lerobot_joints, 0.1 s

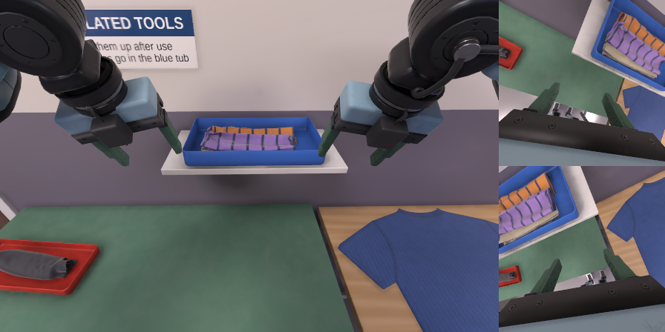R joints 131 45 -92 117 -83 87 -98, 424 -169 434, 42 6 -91, -13 -98 -12, 79. L joints 120 45 -79 117 93 -94 85, 424 167 437, 42 -8 -90, 17 -97 17, 80. Torso joints 512. Base. Head 0 36. Camera 107 0 634, 81 0 -58, 0 -100 0
{"right_j1.pos": 130.7, "right_j2.pos": 44.8, "right_j3.pos": -92.4, "right_j4.pos": 117.4, "right_j5.pos": -83.4, "right_j6.pos": 86.9, "right_j7.pos": -97.7, "right_grip.pos": 72, "left_j1.pos": 119.6, "left_j2.pos": 44.7, "left_j3.pos": -78.9, "left_j4.pos": 117.3, "left_j5.pos": 92.7, "left_j6.pos": -94.0, "left_j7.pos": 85.4, "left_grip.pos": 73, "t1.pos": 512.4, "forward.pos": 0.0, "left.pos": 0.0, "turn_left.pos": 0.0, "pan.pos": 0.0, "tilt.pos": 35.6}

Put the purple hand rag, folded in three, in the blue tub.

{"done": true}
